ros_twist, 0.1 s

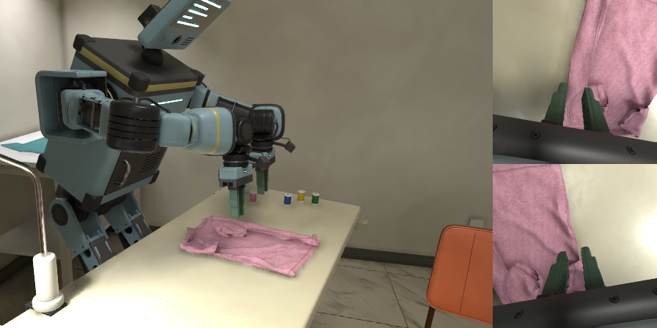R 475 -143 899, 14 -13 -98, 0 -99 13, 20. L 468 60 901, 8 1 -100, 1 -100 -1, 22. Base. Camera 857 -1044 1303, -36 89 -27, 92 39 5

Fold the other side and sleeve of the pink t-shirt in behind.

right_twist: {linear: {x: 0.071, y: -0.009, z: -0.012}, angular: {x: 0.04, y: 0.01, z: 0.00}}
right_gripper: {position: 0.034}
left_twist: {linear: {x: -0.062, y: -0.022, z: -0.022}, angular: {x: -0.25, y: 0.06, z: 0.00}}
left_gripper: {position: 0.030}
cmd_vel: {linear: {x: 0.000, y: 0.000}, angular: {z: 0.00}}
